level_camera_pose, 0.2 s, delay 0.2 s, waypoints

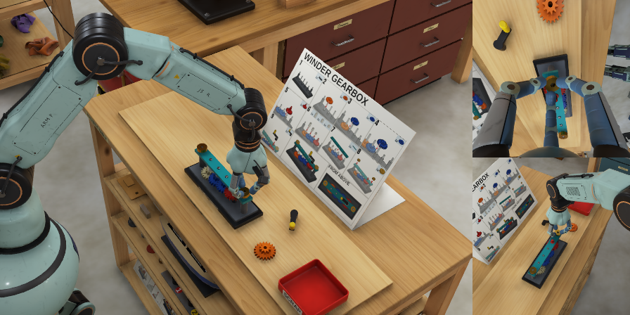R 43 1106 1043, -1 100 0, -99 -1 11, 20, tips 0 -18 146, 15 9 145, -16 9 146. Base. Camera 1222, 1 69 72, 100 -2 0
R511776511499600500401499511020t500500500i500500500m500500500 B500500500

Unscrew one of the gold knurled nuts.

R511773511499600501401499512035t500493500i507503500m494504500
